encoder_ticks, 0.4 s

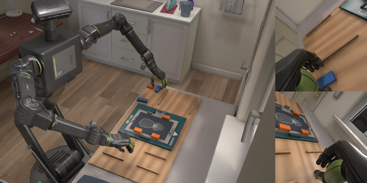R joints 92 39 -123 84 -20 12 108, 574 -110 113, 17 25 -95, 53 79 30, 12, tips 15 33 124, 21 60 125, 4 60 125, -12 61 122, -28 62 109. L joints -12 95 -27 95 68 -16 31, 397 543 50, 0 0 -100, -99 -13 0, 53, tips 15 -13 124, 21 -80 126, 4 -81 126, -12 -80 122, -28 -82 109. Torso joints 460. Base. Camera 1125 -958 1181, -41 70 -58, 84 54 5
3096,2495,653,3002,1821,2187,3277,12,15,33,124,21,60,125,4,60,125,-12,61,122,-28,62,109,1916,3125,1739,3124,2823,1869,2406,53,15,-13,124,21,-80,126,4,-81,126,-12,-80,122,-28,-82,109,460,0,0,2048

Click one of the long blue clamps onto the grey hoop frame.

3096,2495,653,3002,1821,2187,3276,12,14,33,124,21,60,125,4,61,125,-12,60,122,-28,63,109,1918,3116,1738,3125,2805,1864,2417,33,15,-27,123,21,-70,125,4,-75,125,-12,-72,122,-28,-75,109,460,0,0,2048
